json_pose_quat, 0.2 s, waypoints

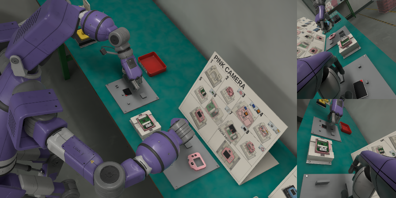R 521 -325 80, 0 1 -100, 53 85 1, 27, tips 16 18 106, 16 77 108, 6 43 74, -10 40 66. L 503 20 45, 0 0 -100, -12 99 0, 27, tips 16 -18 106, 16 -76 107, 6 -44 74, -10 -40 66. Base. Camera -6 -1117 1437, 30 57 -76, 89 -46 0
{"right": {"position": [0.521, -0.325, 0.080], "rotation": [0.001, -0.276, -0.961, -0.004], "gripper": 0.027, "thumb": [0.016, 0.018, 0.106], "index": [0.016, 0.077, 0.108], "middle": [0.006, 0.043, 0.074], "ring": [-0.010, 0.040, 0.066]}, "left": {"position": [0.503, 0.020, 0.045], "rotation": [0.002, 0.059, -0.998, 0.002], "gripper": 0.027, "thumb": [0.016, -0.018, 0.106], "index": [0.016, -0.076, 0.107], "middle": [0.006, -0.044, 0.074], "ring": [-0.010, -0.040, 0.066]}, "base": [0.000, 0.000, 0.000]}

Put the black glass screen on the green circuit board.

{"right": {"gripper": 0.028, "ring": [-0.010, 0.041, 0.065]}, "left": {"position": [0.504, 0.025, 0.025], "rotation": [0.000, -0.014, -1.000, 0.000]}}
